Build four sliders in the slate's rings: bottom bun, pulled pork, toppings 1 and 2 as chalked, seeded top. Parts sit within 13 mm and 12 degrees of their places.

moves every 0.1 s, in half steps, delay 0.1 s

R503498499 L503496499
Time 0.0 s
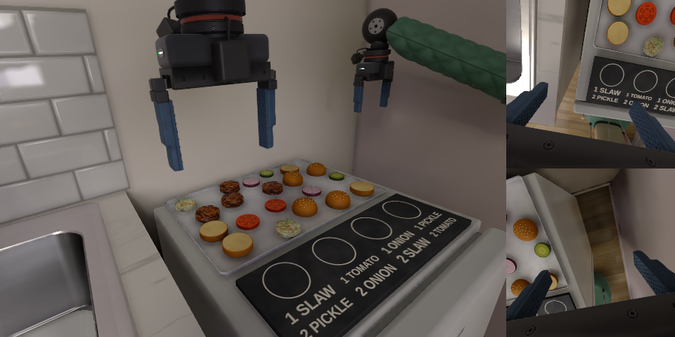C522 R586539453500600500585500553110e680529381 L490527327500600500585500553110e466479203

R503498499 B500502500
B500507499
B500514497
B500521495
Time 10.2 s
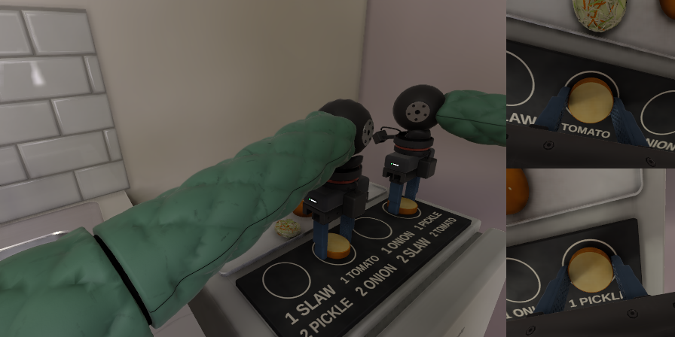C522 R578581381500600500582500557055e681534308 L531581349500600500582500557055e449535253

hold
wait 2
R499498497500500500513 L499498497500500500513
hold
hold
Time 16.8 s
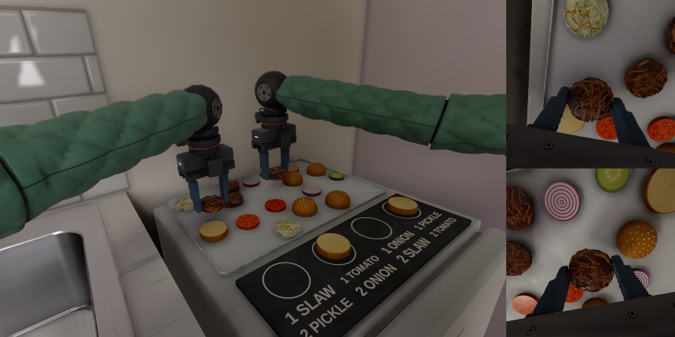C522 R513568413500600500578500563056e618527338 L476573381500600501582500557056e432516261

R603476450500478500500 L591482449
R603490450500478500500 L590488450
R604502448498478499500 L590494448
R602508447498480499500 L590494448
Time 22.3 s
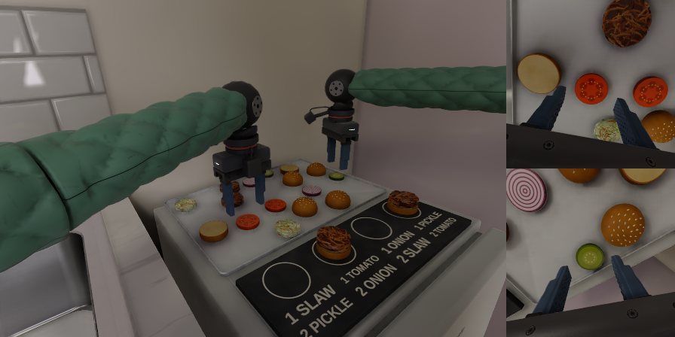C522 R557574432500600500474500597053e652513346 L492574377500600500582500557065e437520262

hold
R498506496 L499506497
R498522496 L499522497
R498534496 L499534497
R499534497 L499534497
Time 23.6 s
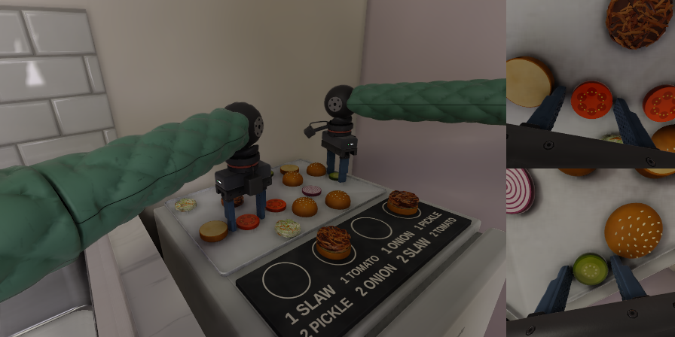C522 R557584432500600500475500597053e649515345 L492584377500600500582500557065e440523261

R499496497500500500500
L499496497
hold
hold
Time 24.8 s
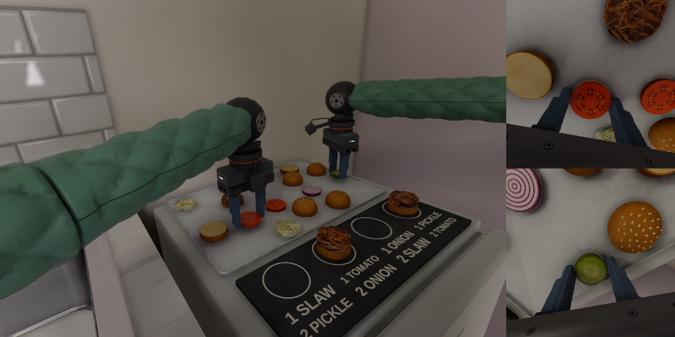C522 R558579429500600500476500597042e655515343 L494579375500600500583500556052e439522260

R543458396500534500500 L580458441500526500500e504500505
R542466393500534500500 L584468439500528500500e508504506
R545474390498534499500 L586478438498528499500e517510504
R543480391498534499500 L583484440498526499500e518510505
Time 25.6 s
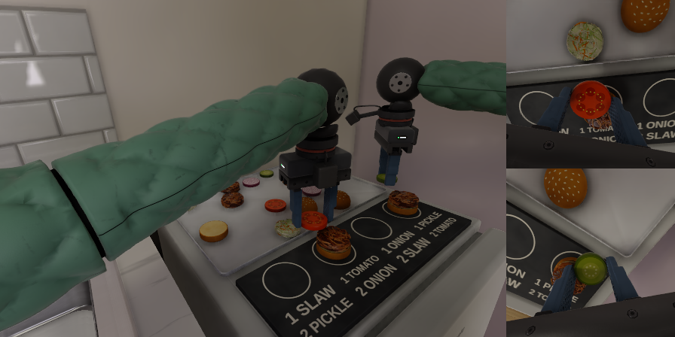C522 R575569388500600501523499597042e685521322 L526570353500600500598500522052e441525259

R515516461497522501500 L528510478498516499500
R504520483 L508514491
R501514496 L501510496
L499502497
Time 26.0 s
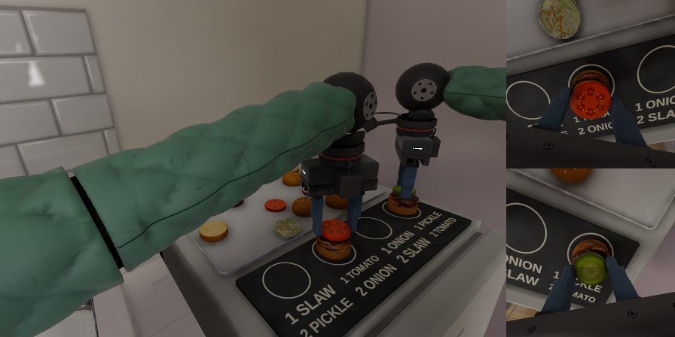C522 R578573381500600500535500594042e687523318 L531573349500600500599500513052e443526259

R499496497
hold
hold
hold
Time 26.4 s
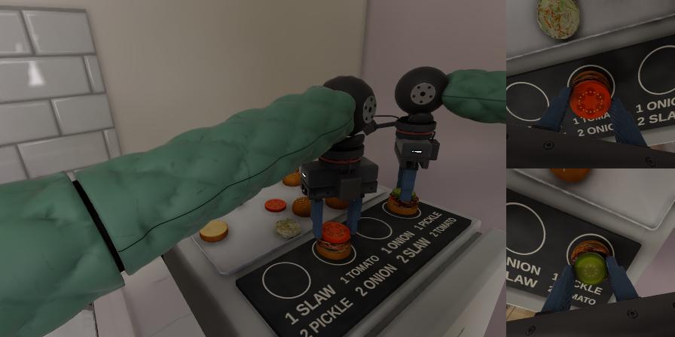C522 R578573381500600500535500594042e687523318 L531573349500600499599500513052e443526259

hold
R499498497501500498521 L498498499503500499518
hold
L499498497500500500500
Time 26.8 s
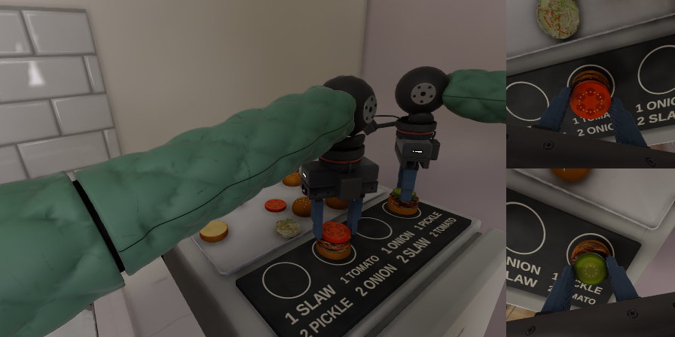C522 R578573381501600500535500594050e687523318 L531573349500600501599500513062e442526259

hold
R494484498500504500500 L499486497500504500500
R487466501500512500500 L497468498500510500500
R463454504500518500500 L478460504500516500500
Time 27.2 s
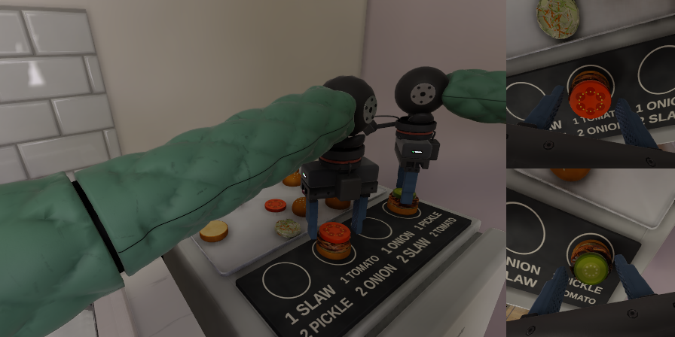C522 R577571381500600500537500593063e686523319 L531571349500600500599500511070e442525260

R433456509500522500500 L449464514500518500500
R403466513500522500500 L422476521500516500500
R391478517500522500500 L410486525500516500500
R388486518500522500500 L405492529500516500500
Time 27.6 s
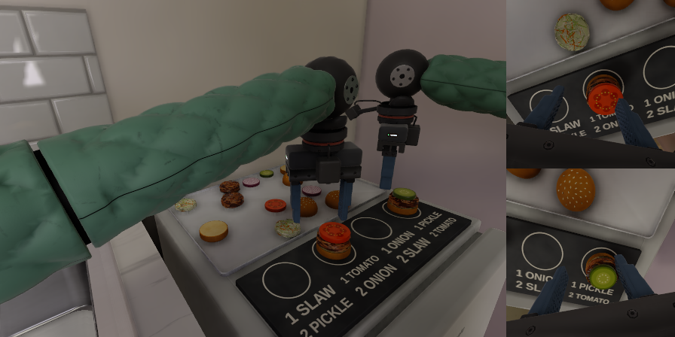C522 R563564383500600500550500586063e669528324 L520566352500600500600500499070e433518259

R391492517502520501500 L409498527501516498500
R391498517502520501500 L407502528500516500500e460464494
R392502515500522500500 L409506527500518500500
R392508515500522500500 L409508527502518501500
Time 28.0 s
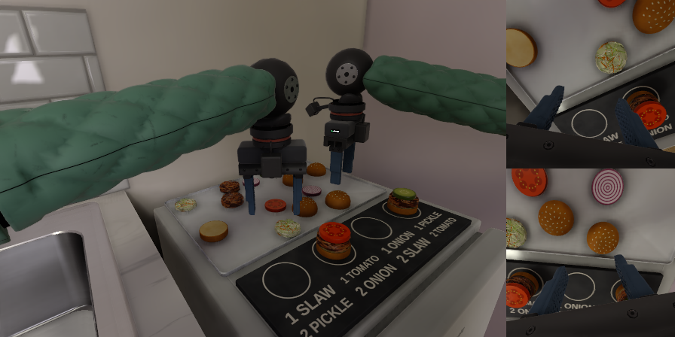C522 R540564388500600500563500578063e646532329 L501566359500600500599500487070e425512257

R391512517503520499500 L407512528502516501500
R394520517503520499500 L411516526500516500500
R402526515502522501500 L418520524500516500500
R423532513502522501500 L437520517502516501500
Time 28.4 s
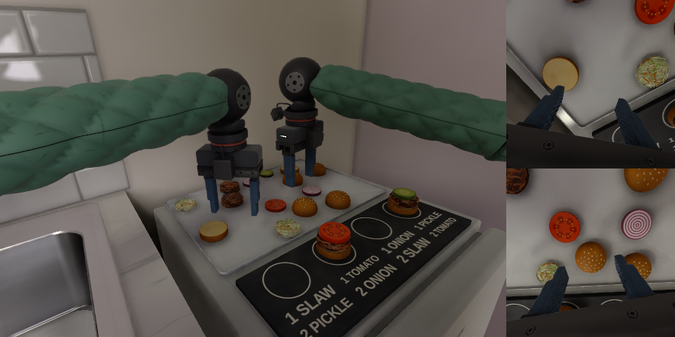C522 R518567392501600500574500567063e624534330 L483570365500600500597500475070e419507255

R449534506502522501500 L458522512502516501500
R478528504502516501500 L479516505500514500500
R496512499 L493506503
L502498501
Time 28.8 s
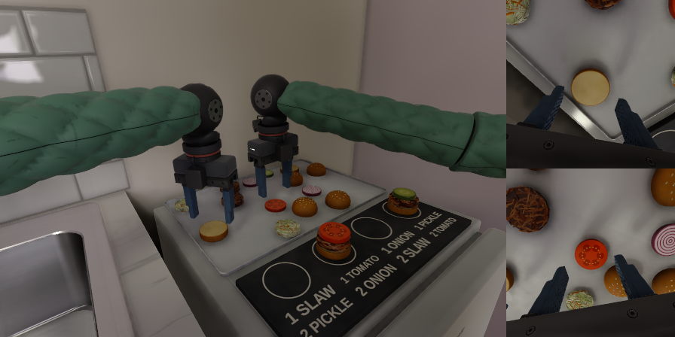C522 R508574393500600500582500557063e617535329 L474574367500600500594500465070e418506254

hold
R503498499500500500500
hold
hold
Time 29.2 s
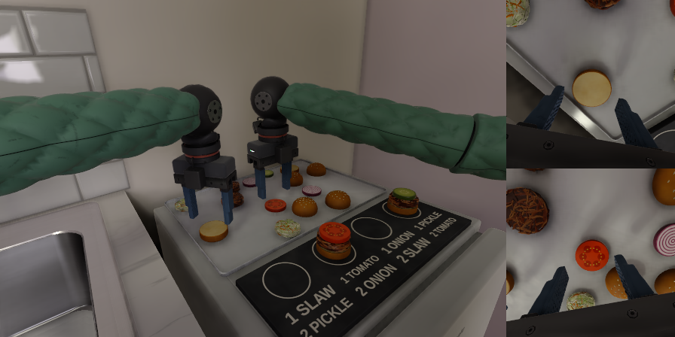C522 R508574393500600500582500557063e616535329 L474574367500600500594500465070e418506254

R504498501 L506496499
hold
hold
hold
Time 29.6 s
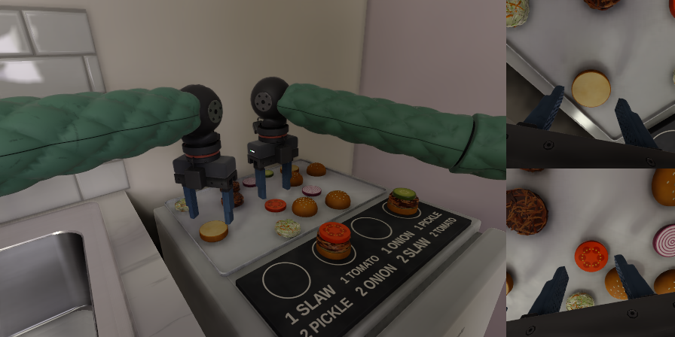C522 R509574393500600500582500557063e617535329 L475574367500600500594500465070e418506254

R503512499 L503512499
R503528499 L503528499
R503538499 L503536499
R503532499 L500530500
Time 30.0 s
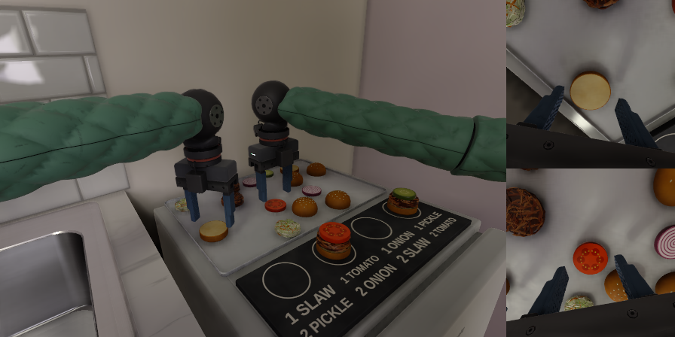C522 R509578394500600500582500557063e617536328 L475578367500600500594500465070e420508254

R503526499 L501524498
R503516499 L502516497
L504506498
hold
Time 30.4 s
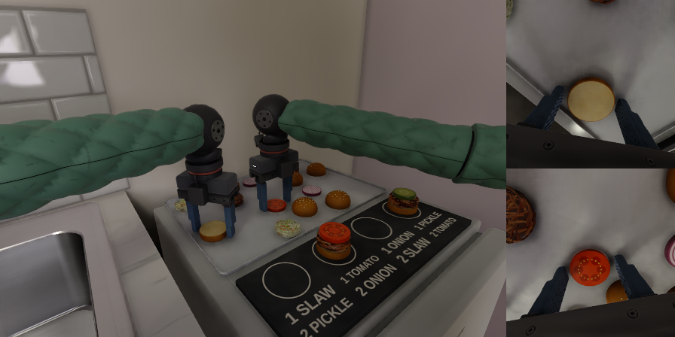C522 R509583394500600500582500557063e617537327 L475583368500600500594500465070e421510254

hold
hold
R501498498
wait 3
R502496497500500500487 L501496498502500501483
hold
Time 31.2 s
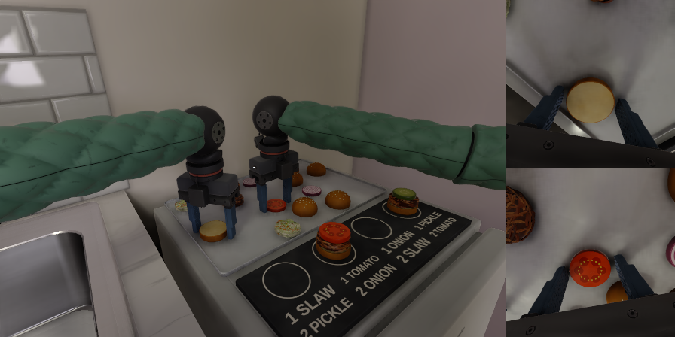C522 R509584394500600500582500557063e617537327 L475583368500600500594500465070e421510254

L501498498500500500500
hold
L503498499
hold
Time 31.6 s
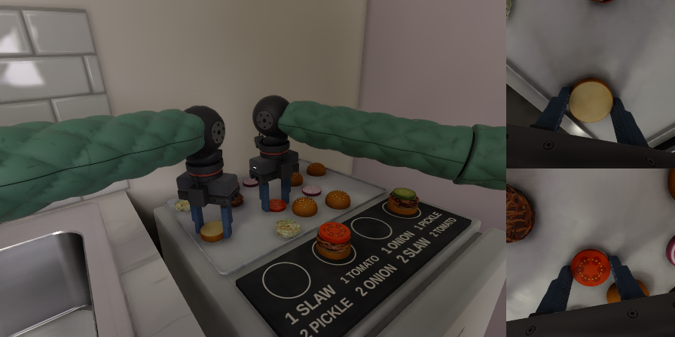C522 R509584394500600500582500557051e617537327 L475583368500600500594500465053e421510254

hold
hold
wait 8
R503470499 L505484493e499492512
R506442499 L512470486
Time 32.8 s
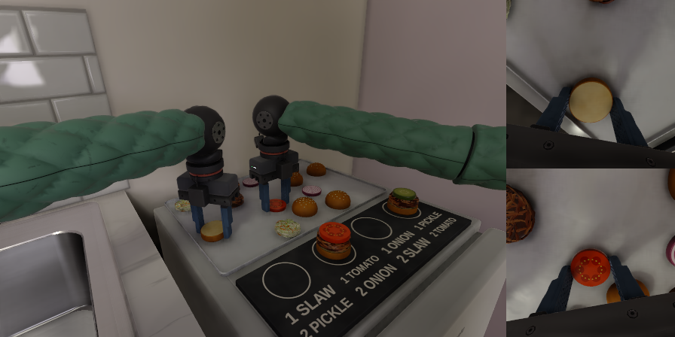C522 R509582394501600500582500557051e617537327 L475582367500600500594500465053e420509254

R519416496 L525460474500492500500
R543410491 L540462460500486500500
R573420485 L551470448500482500500
R599444481 L557478442500480500500
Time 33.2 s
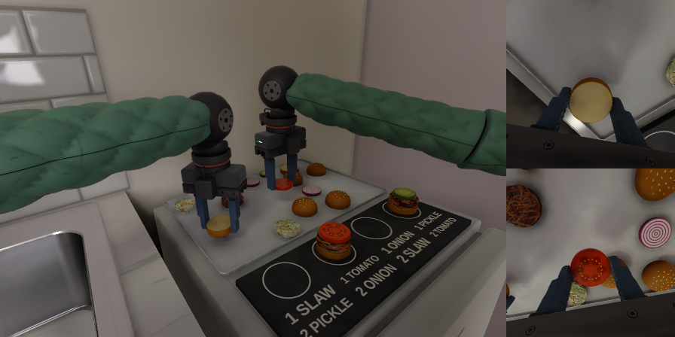C522 R517565392500600501582499557051e624535329 L482576360500600501596500473053e418510251

R612470478 L561486440500480500500
R620484478 L561488440500480500500
R618496477e614484494 L558496441497482501500
R621502477e628466501 L559500439498480499500
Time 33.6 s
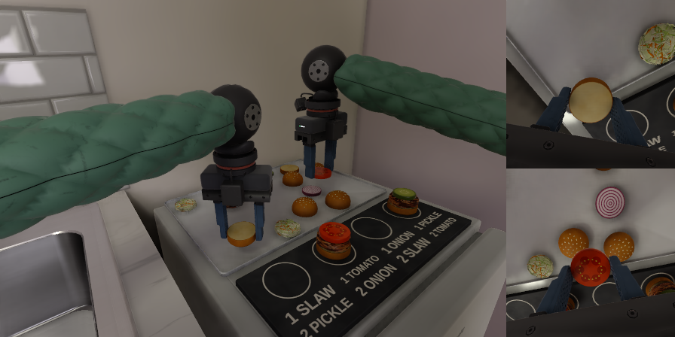C522 R540561388500600501582500557051e646535325 L494573348500600500599500487053e419515246

R620508478e621468491 L555506441500480500500
R618514477e607482472 L553508444500480500500
R612518475e597486465 L546512451500482500500
R602520478 L538514458500482500500
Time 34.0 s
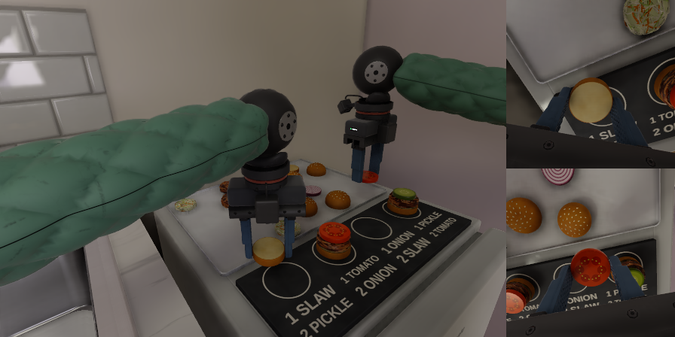C522 R564564384500600500582500557051e671530320 L505575337500600500600500500053e423521241

R583522482 L523520470500480500500
R562520487 L516520480498482499500
R537520492 L505520489
R519518494 L501514496500496500500
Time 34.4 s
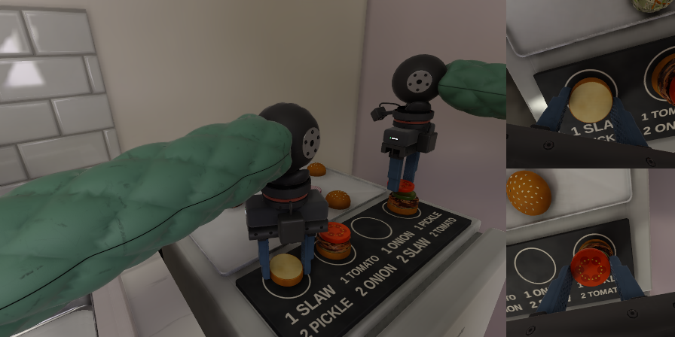C522 R578569381500600500582500557051e684527315 L509580333500600500599500512053e425525238

R503510495
R499502497 L499500497
hold
hold
hold
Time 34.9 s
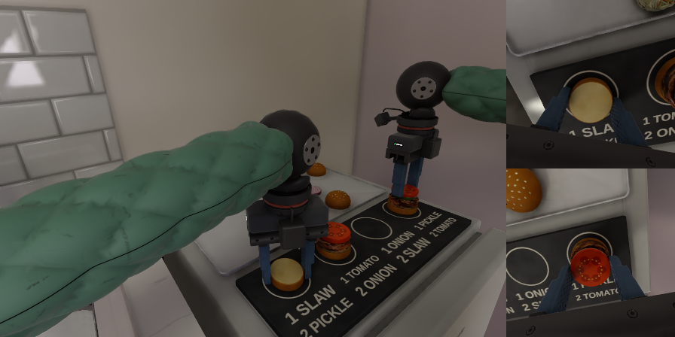C522 R578571381500600500582500557051e685528314 L509581333500600500599500513053e426525238

hold
R498496496 L498498496
L496498495
hold
R497496498
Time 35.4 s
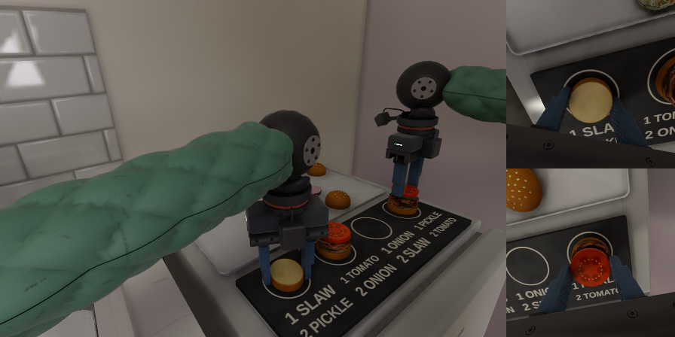C522 R578571381500600500582500557051e685528314 L508581333500600500599500513053e425525237

hold
hold
R499498497500500500519 L498498499500500500515
hold
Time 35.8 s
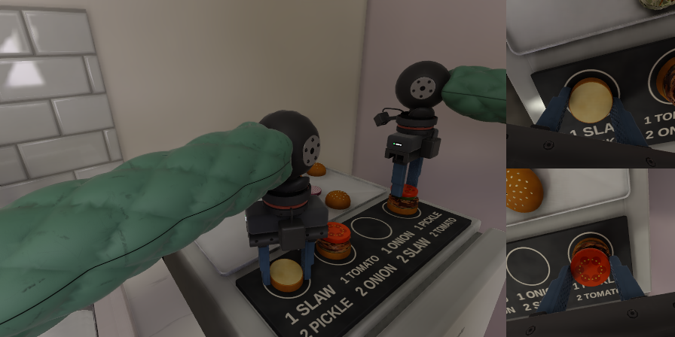C522 R578571381500600500582500557051e684528314 L508581333500600500599500512053e425525237

hold
hold
hold
hold
hold
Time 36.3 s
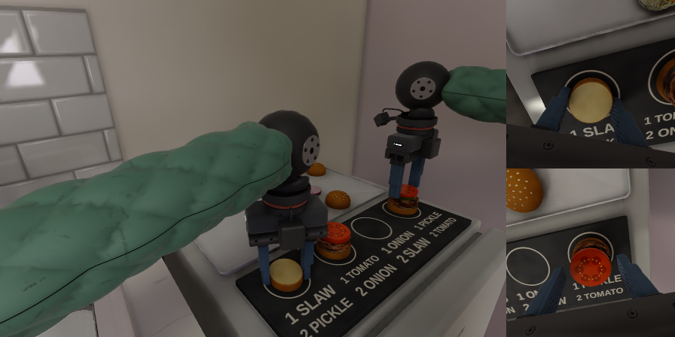C522 R578571381500600500582500557070e684528314 L508581333500600500599500513057e426525237

hold
R496486499 L499484497500496500500e498494511
R488466506 L498460499500490500500
R470454523 L491440520501486498500
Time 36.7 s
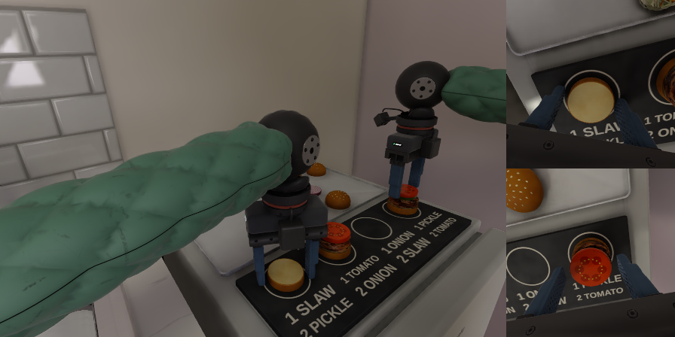C522 R577569381500600500582500557070e684528315 L508579333500600500599500514068e425524238

R445456545 L479434551501484498500
R426468561 L467444579500484500500
R418480570 L459460598500482500500
R418494570 L459478605500482500500e524478568
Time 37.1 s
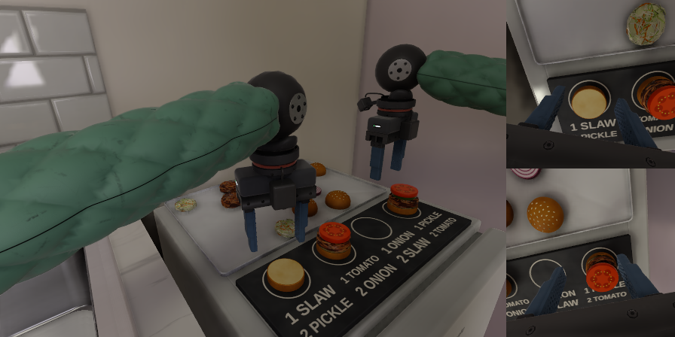C522 R566562391500600500582500557070e668528325 L503568345500600500597500525068e426521247

R415498570 L458486607502484501500e527476570
R416504568502500501500 L458490607502484501500e532478570
R415508570 L457498604502484501500e536482571
R417516567 L457504604502484501500e540480572
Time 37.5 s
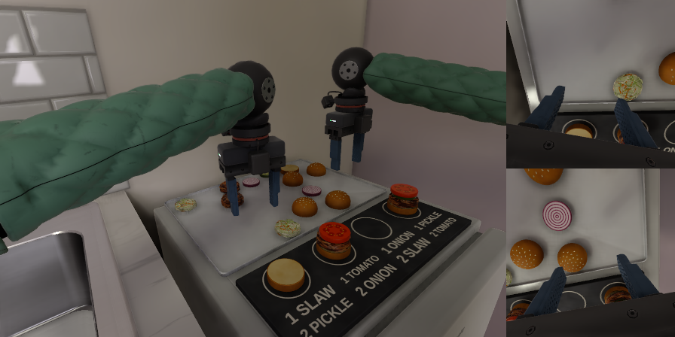C522 R549563406500600499582500557070e648527335 L495566368500600500593500537068e431516260

R416518568 L459508605502484501500e546478573
R420524566 L459514605503482499500e551478574
R424528561 L461520599502482501500e555478575
R440530548 L467524579502484501500e553482564
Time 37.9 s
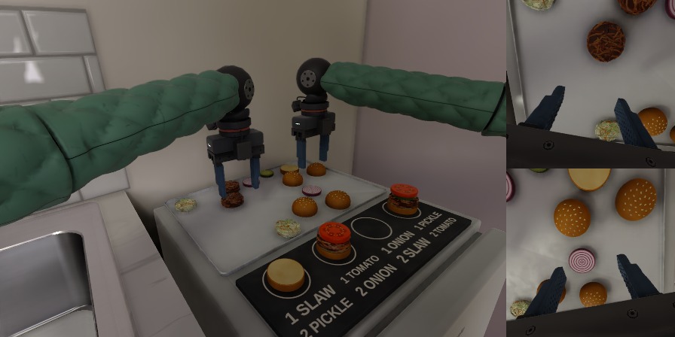C522 R532568421500600499582500557070e628523342 L486569390500600500588500548068e440512273

R456528533 L476524556502484501500e548488550
R476522517 L486522531503486499500e537494535
R491508506 L493510510
R498498499
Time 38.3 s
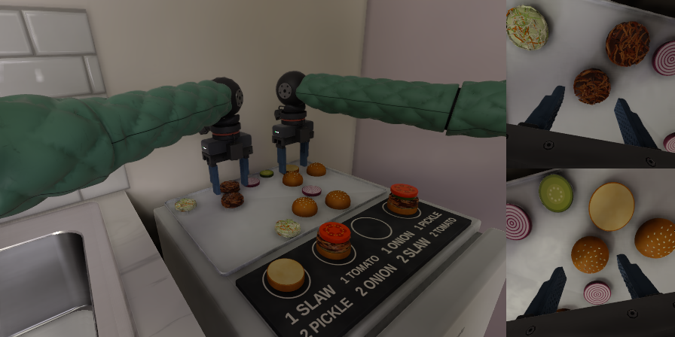C522 R524574428500600500582500557070e620521343 L482574401501600500582500557068e445511278

hold
hold
R498514499 L499514497
R498530499 L501530498
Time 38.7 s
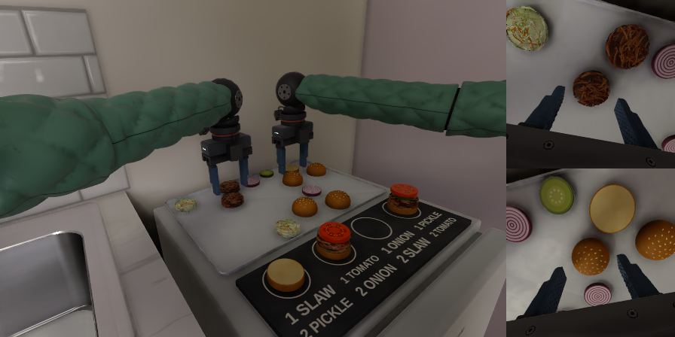C522 R524574428500600500582500557070e620521343 L482574400500600500582499557068e445511278

R499536497 L499536497
R499532497 L499532497
R501524496 L498524496
R501516496 L501514496
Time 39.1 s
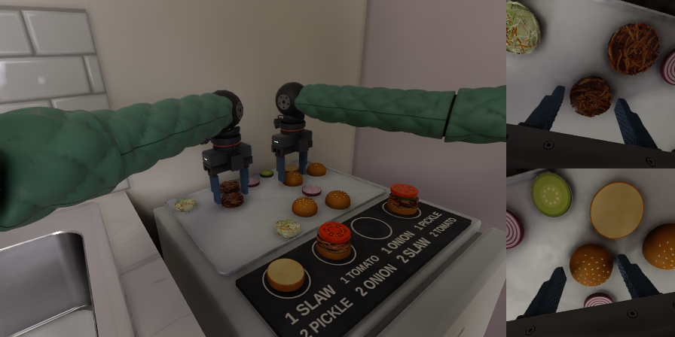C522 R524582428500600500582500557070e618523342 L482582401500600500582500557068e447513278

L499504497
R499500497
hold
hold
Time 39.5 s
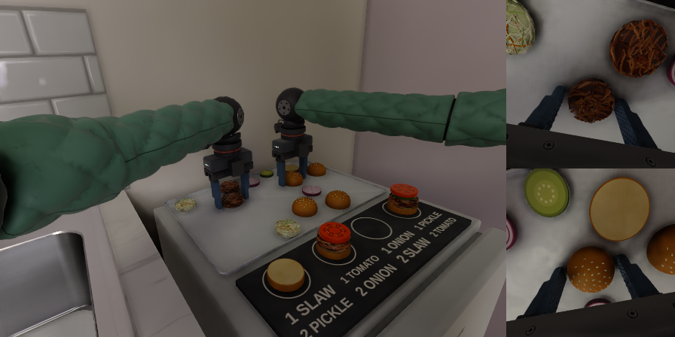C522 R524584428500600500582500557070e618523341 L482583400500600500582500557068e448514278

hold
hold
hold
L499494497
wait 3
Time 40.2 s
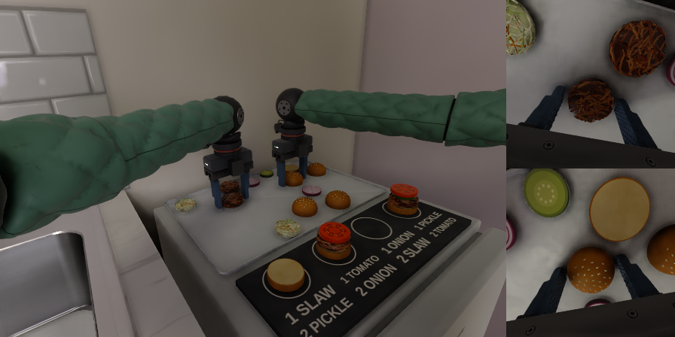C522 R524584428500600500582500557070e618523342 L482583400500600500582499557068e448514278

R499496497500500500484 L499496497500500500487
hold
hold
hold
hold
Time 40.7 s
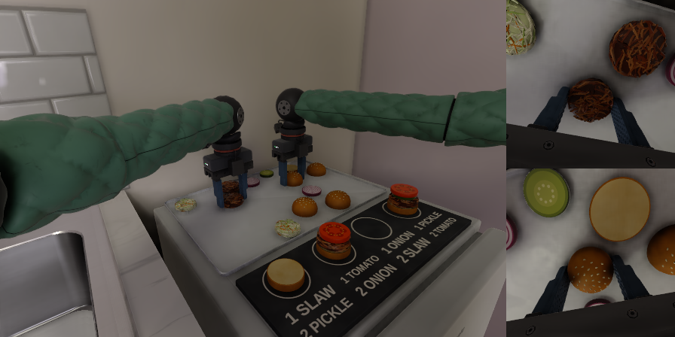C522 R524584428500600500582500557055e618523342 L482583400500600500582500557056e448514278

hold
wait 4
R508478491 L504480488
R517460483 L507464476
R516464484 L507468476500502500500
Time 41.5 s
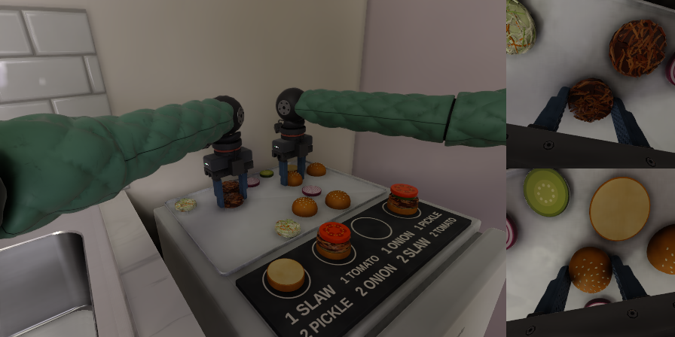C522 R525581427500600500582500557054e621523341 L482581399500600500582500557056e446514276

hold
hold
hold
R499498497 L499498497
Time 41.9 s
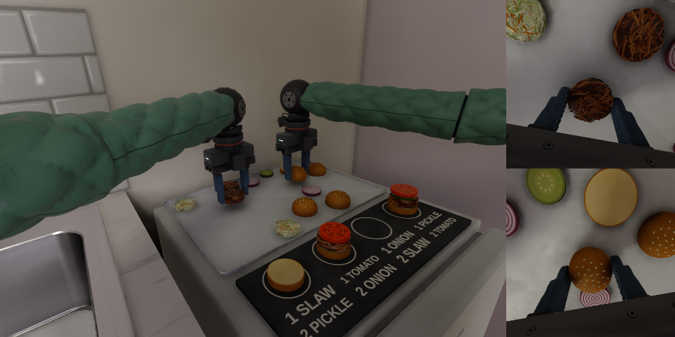C522 R526579425500600500582500557054e622523341 L483578397500600500583500556056e445514276

hold
hold
hold
hold
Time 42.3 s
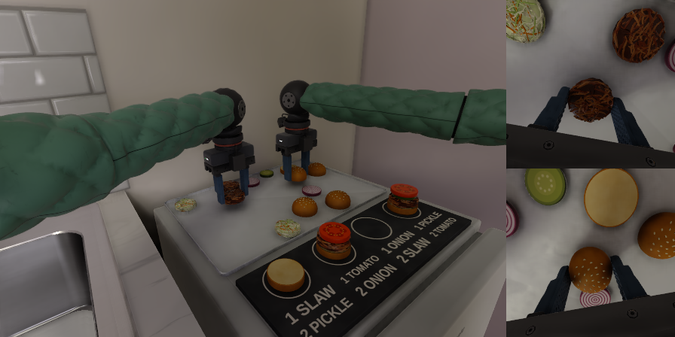C522 R526579425500600500582500557054e623524341 L483579397500600500583500556056e445514275

R517490483 L507492476
R537482465 L517490451500502500500
R561476447 L527486422500508500500
R573472434 L534484405500514500500
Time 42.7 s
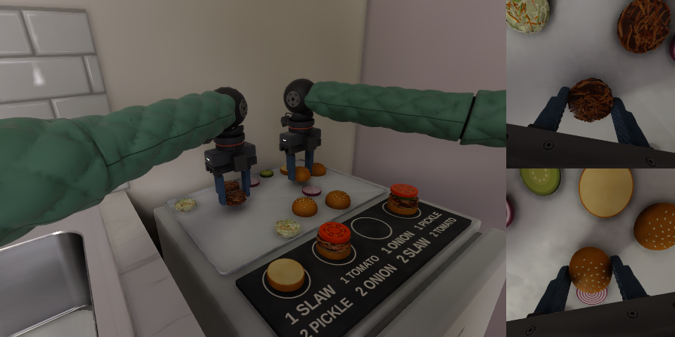C522 R531577421500600500582500557054e632526338 L485578391500600500583500555056e441517269

R583470426 L540482394500520500500e467518446
R584470424 L542484390500522500500e466514447
R583472426 L540486394498520499500e469512450
R586474425 L539490391498520499500e473514447
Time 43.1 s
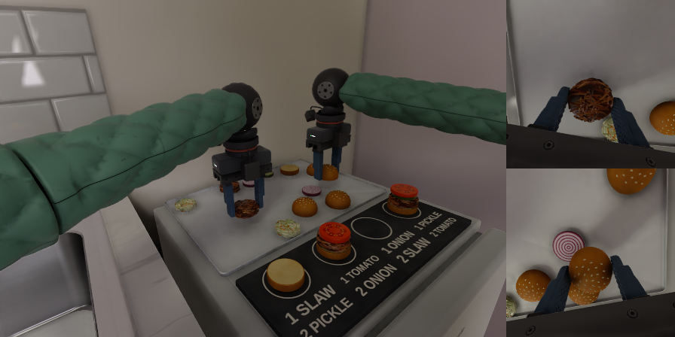C522 R548571407500600501582500557054e652530330 L494574370500600501590500544056e433521256

R584476424 L541490392498520499500e476512450
R583478426 L541492392498520499500e479510454
R582482428 L538496395498522499500
R572486435 L533498406500520500500
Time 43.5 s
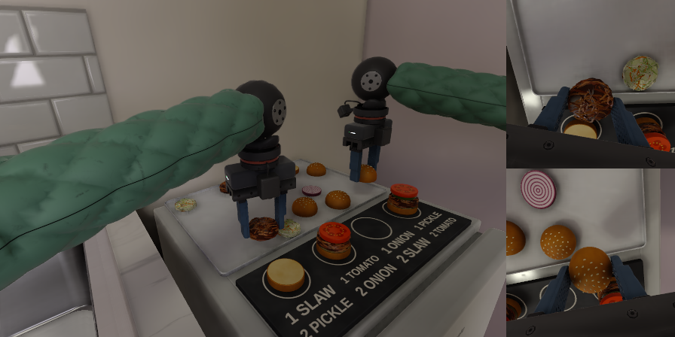C522 R565567392500600501582500557054e672529321 L502573348500600500595500531056e427523244

R560494444 L529506423500520500500
R548502455 L520512439497518501500
R527512475 L511516466498512499500
R512516489 L504518483
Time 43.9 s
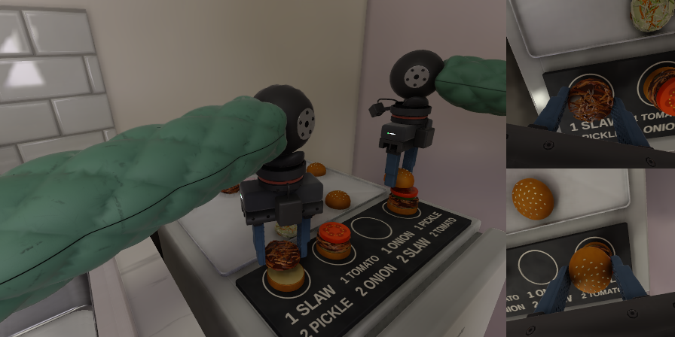C522 R577566381500600500582500557054e684527315 L508574334500600500598500517056e425524238

R501512496 L499512494
hold
hold
L499498497
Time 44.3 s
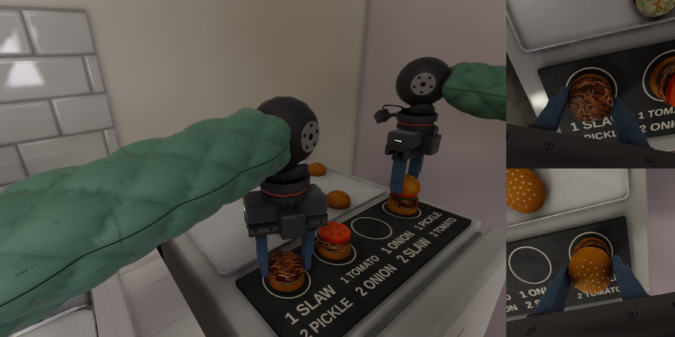C522 R578569381500600500582500557054e684528314 L508577333501600500599499517056e425525237

hold
R499496497
hold
L498500499
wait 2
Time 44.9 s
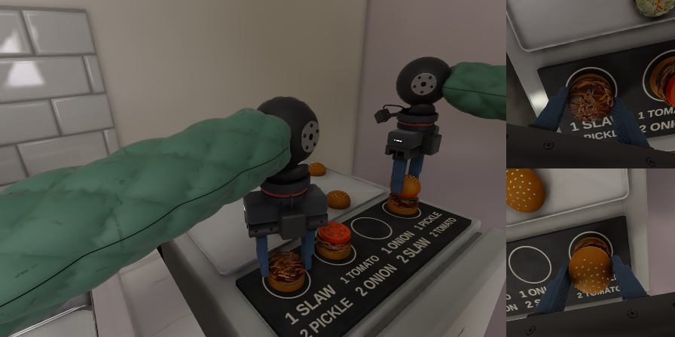C522 R578569381500600500582500557054e684528314 L508577333500600500599500517056e425525237

L499498497
hold
R499496497500500500516 L499498497500500500510
hold
hold
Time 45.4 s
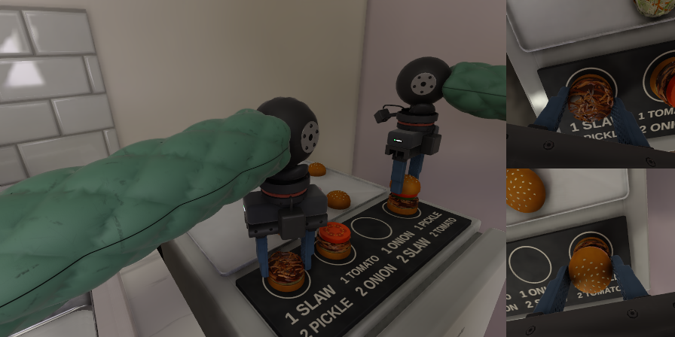C522 R578569381500600500582500557070e684528314 L508577333500600500599500517066e425525237

hold
R499484497 L499486497500504500500
R499460497 L499466497500508500500
R495432504 L488450511502510501500
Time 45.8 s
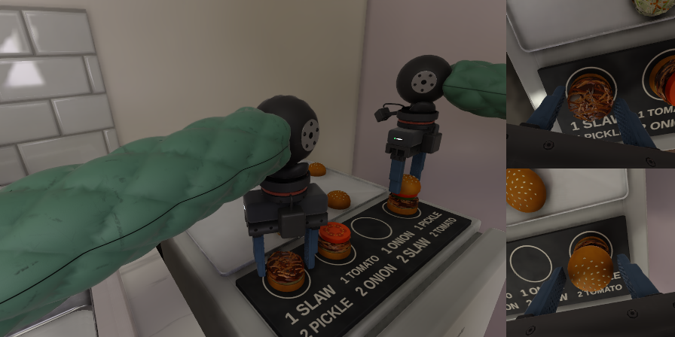C522 R578565381500600500582500557070e684527315 L508574333500600500599500514066e425524238

R485410514e484466555 L470450533502512501500
R468410536e470454579 L450458555500512500500
R448430561e439466582 L437476571498512499500
R430462576e420472581 L431488579500512500500
